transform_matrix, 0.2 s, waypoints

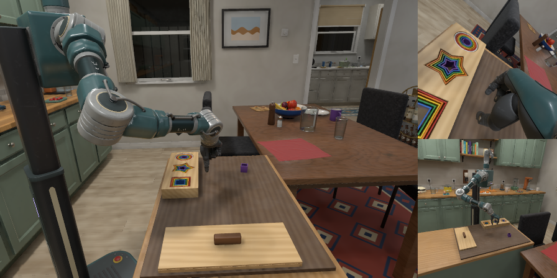R 362 -367 88, 0 0 -100, 74 67 0, 23, tips 15 20 124, 15 73 126, 6 44 73, -10 40 63, -22 39 56. Base. Camera -205 -971 492, 65 68 -34, 72 -70 -2
matrix: -0.673 0.740 0.002 0.362 0.740 0.673 0.001 -0.367 0.000 0.002 -1.000 0.088; gripper: 0.023; thumb: 0.015 0.020 0.124; index: 0.015 0.073 0.126; middle: 0.006 0.044 0.073; ring: -0.010 0.040 0.063; little: -0.022 0.039 0.056
base: 0.000 0.000 0.000

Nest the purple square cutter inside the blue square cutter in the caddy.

matrix: -0.626 0.780 0.003 0.425 0.780 0.626 -0.006 -0.380 -0.007 -0.002 -1.000 0.087; index: 0.014 0.073 0.126; middle: 0.006 0.044 0.075; ring: -0.010 0.040 0.065; little: -0.021 0.039 0.057
